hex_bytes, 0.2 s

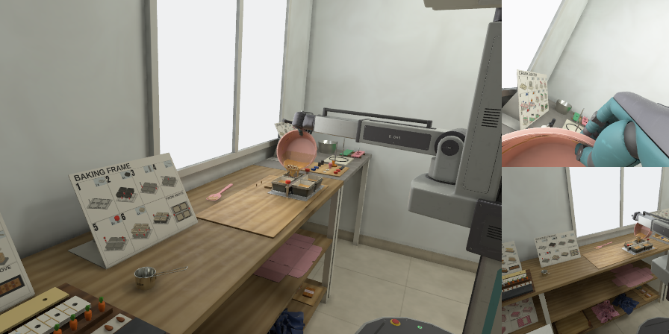R 295 288 1880, 5 80 60, 45 -55 70, 0, tips 15 45 121, 19 59 121, 4 61 121, -12 59 117, -28 63 108. Base. Camera 570, 1 25 97, 100 -4 0

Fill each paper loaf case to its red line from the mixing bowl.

8037E37ED7C28067F0FFF800800800800800800800800800800800800800800800800800800
